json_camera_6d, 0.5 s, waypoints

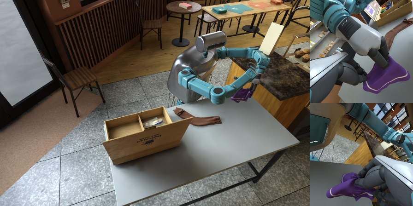R 674 -123 1451, 1 71 70, 40 -65 65, 0, tips 15 38 125, 20 51 126, 5 51 126. L 745 -103 1428, 2 71 70, 40 -65 65, 0, tips 13 -41 124, 21 -49 125, 4 -49 124. Base. Camera 1162, -2 -71 -70
{"right": {"position": [0.674, -0.123, 1.451], "rotation": [-0.917, -0.273, 0.291, 0.399, -0.648, 0.649], "gripper": 0.000, "thumb": [0.015, 0.038, 0.125], "index": [0.020, 0.051, 0.126], "middle": [0.005, 0.051, 0.126]}, "left": {"position": [0.745, -0.103, 1.428], "rotation": [-0.917, -0.268, 0.295, 0.399, -0.648, 0.649], "gripper": 0.000, "thumb": [0.013, -0.041, 0.124], "index": [0.021, -0.049, 0.125], "middle": [0.004, -0.049, 0.124]}, "base": [0.000, 0.000, 0.000]}

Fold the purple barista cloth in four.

{"right": {"position": [0.680, -0.166, 1.479], "rotation": [-0.767, -0.443, 0.464, 0.641, -0.548, 0.537], "gripper": 0.000, "thumb": [0.018, 0.065, 0.114], "index": [0.019, 0.033, 0.118], "middle": [0.005, 0.042, 0.121]}, "left": {"position": [0.741, -0.131, 1.443], "rotation": [-0.765, -0.446, 0.464, 0.643, -0.546, 0.537], "gripper": 0.000, "thumb": [0.018, -0.066, 0.114], "index": [0.019, -0.033, 0.118], "middle": [0.005, -0.042, 0.121]}, "base": [0.000, 0.000, 0.000]}
